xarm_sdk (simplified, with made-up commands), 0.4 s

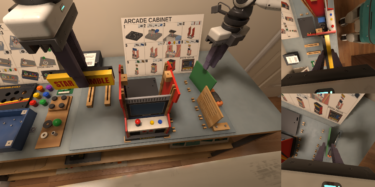R 528 -373 166, 0 0 -100, 19 -98 0, 26. L 378 101 316, 0 -1 -100, -100 3 0, 27. Base. Head -8 54. Camera 142 -10 547, 58 -8 -81, -14 -99 0
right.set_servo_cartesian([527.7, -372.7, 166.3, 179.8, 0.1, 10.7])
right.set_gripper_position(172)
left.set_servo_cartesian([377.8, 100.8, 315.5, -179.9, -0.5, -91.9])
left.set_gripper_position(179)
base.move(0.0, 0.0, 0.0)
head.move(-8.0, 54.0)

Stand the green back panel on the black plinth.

right.set_servo_cartesian([527.8, -373.0, 165.8, 179.9, 0.1, 10.7])
left.set_servo_cartesian([356.7, 7.0, 324.6, -180.1, -0.3, -91.9])
left.set_gripper_position(0)
